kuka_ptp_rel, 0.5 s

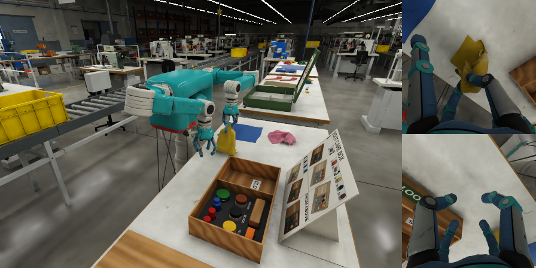R joints 83 87 -86 141 91 -73 -20, 304 -299 121, 1 0 -100, -2 100 0, 58, tips 0 -35 123, 36 0 123, 0 36 123, -36 0 123. L joints 96 17 -73 98 -87 90 103, 340 -52 161, 1 0 -100, 100 6 1, 1, tips 0 3 122, 85 0 118, 0 -12 123, -75 0 122. Torso joints 435. Base. Camera 676 -1057 616, -41 80 -43, 89 46 -1

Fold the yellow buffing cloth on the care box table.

R: GRIP(57.9)
L: PTP_REL {A1 -0.81, A2 -6.70, A3 -2.70, A4 -7.34, A5 -2.73, A6 -2.44, A7 -1.19}
L: GRIP(0.0)
